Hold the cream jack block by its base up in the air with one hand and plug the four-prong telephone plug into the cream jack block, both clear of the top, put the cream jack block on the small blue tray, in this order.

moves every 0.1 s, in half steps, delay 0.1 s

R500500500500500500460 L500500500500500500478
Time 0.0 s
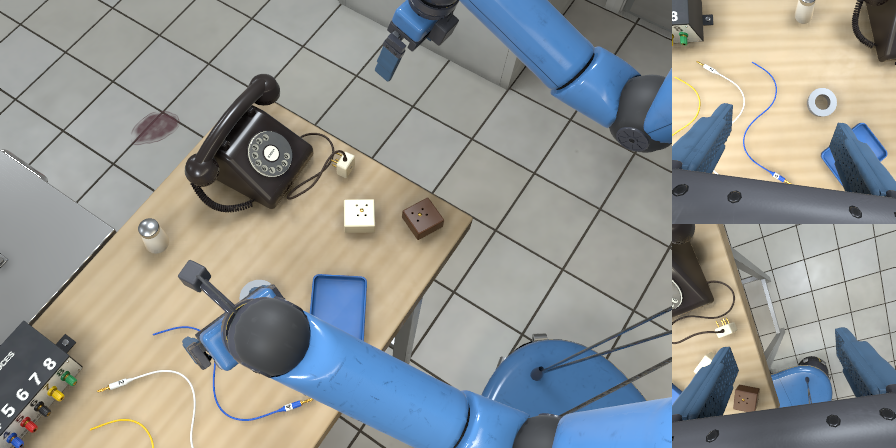C564 R516730437479597511564505577094e590702390 L455729329463586536575505566094e548706283

R499500496503500503500 L511504510502504501500
R498502492508502508500 L525508527507510502500
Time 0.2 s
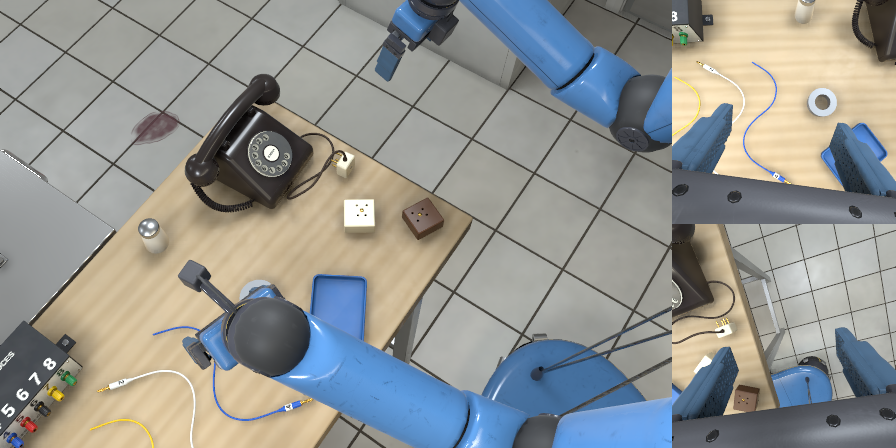C564 R516730437479597512564505577093e590702390 L455729330463586536576505565094e548706283

R496502484516504513500 L542514543511516503500
R494502477521506517500 L556520558516520504500
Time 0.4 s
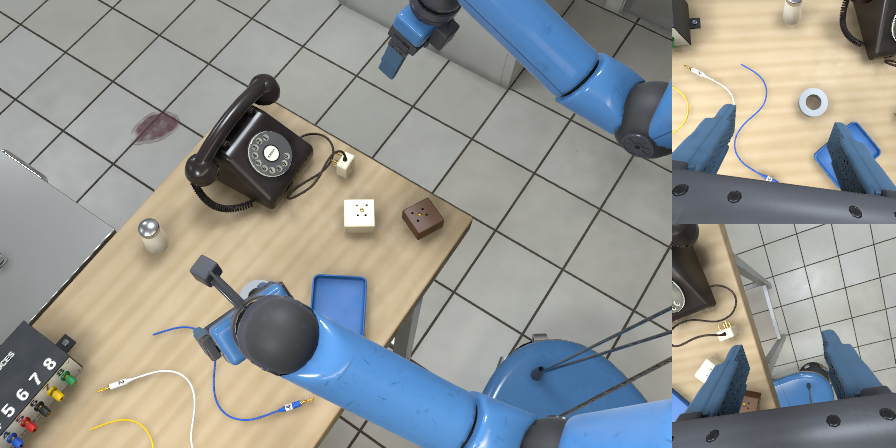C564 R515730436476596516565504576064e592703388 L459730334464584541579504562081e550707283

R493504473522506521500 L567524568519524503500
R493506471523504525500 L569524571520528505500
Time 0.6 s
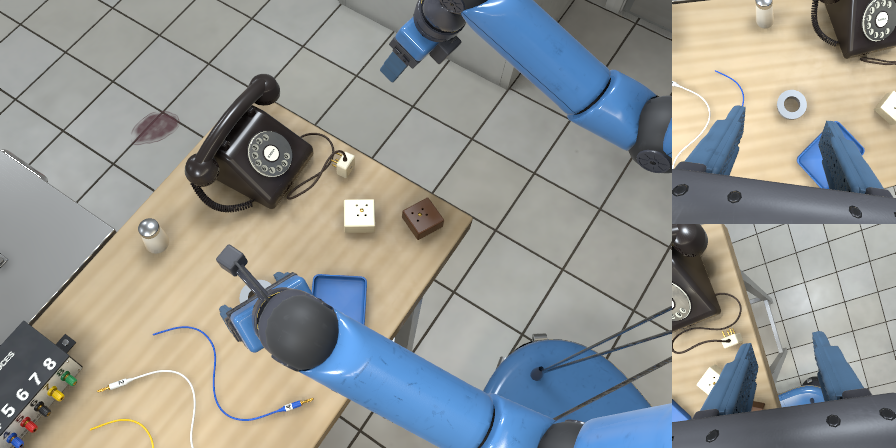C564 R514731433469592525566502575054e596706384 L466733341466581549583502555072e555708282

R490506468525502525500 L570526573520528505500
R489506464525498525500 L570526575520528505500
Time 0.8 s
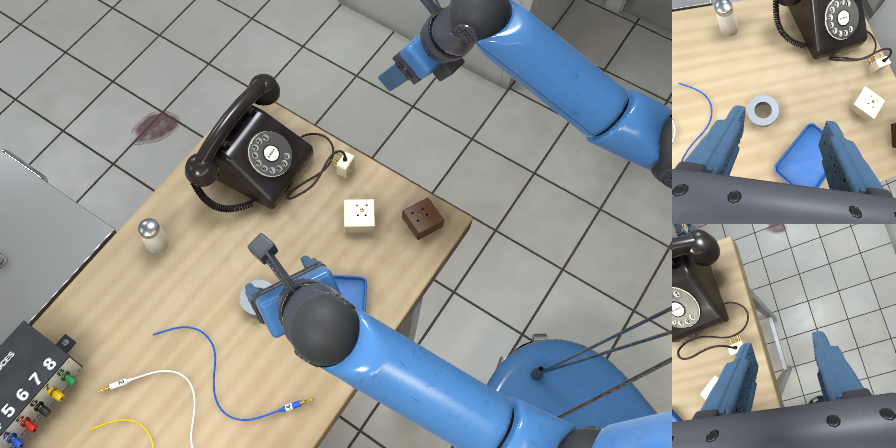C564 R514731430461586533567502574054e603708379 L473736349470576558589500546072e560709280

R488510462523496525500 L570526575520528505500
R486514460523494525500 L572528575522528505500
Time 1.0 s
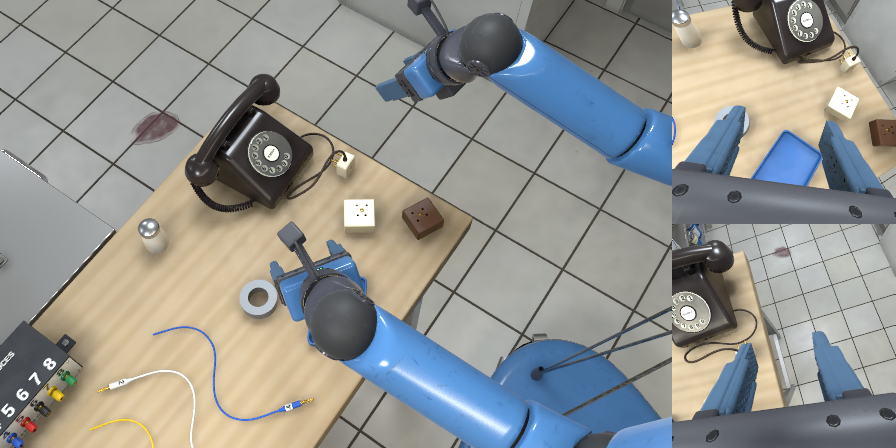C564 R512732425453578540566501575054e609709375 L481739357476571566593499536072e563710279

R483524465523492525500 L570532573522528505500
R480536470521490526500 L563540571520528505500
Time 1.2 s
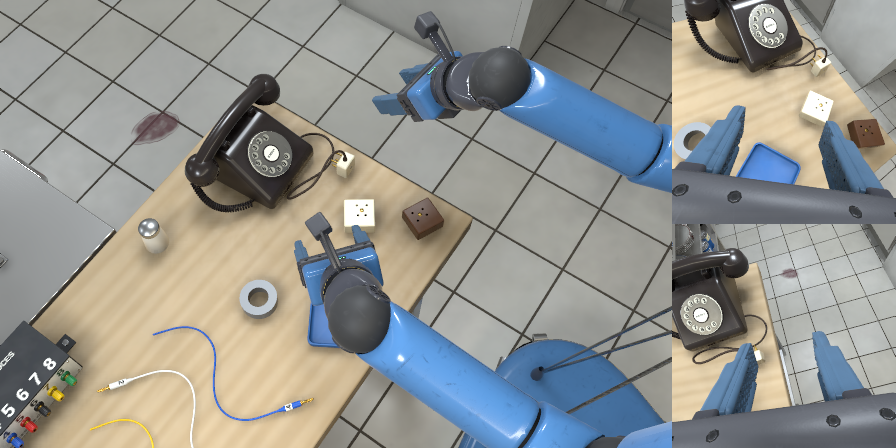C564 R510734421445570546564500577054e616710372 L489742366482565574597498526072e566710278

R478542485521490526500 L547552563519526503500
R476546502518492524500 L527560551517524504500
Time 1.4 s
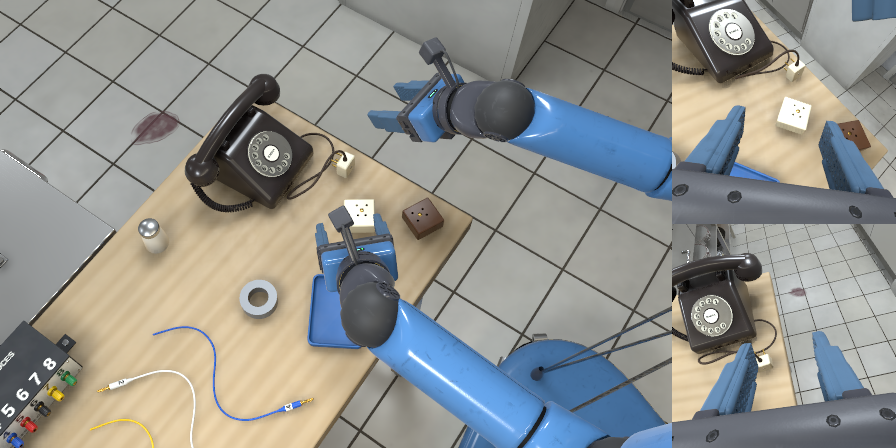C564 R508738418437560549561500579054e621710370 L496747373489559580599498515072e567710278

R478542510513492519500 L511556536516520504500
R484534508509492512500 L504546524511516503500
